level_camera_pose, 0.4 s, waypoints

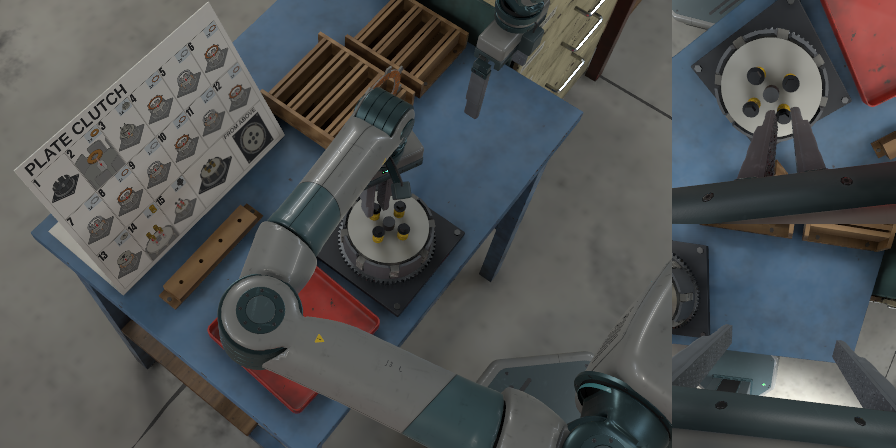R 271 1162 836, 0 100 0, 63 0 77, 128. L 69 1248 652, 0 100 0, -89 0 -46, 18. Camera 2140, 0 90 44, 100 0 0
R568790459500600500563500577128 L517812413500600500411500454018

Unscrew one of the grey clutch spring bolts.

L517812413500600500401500485008
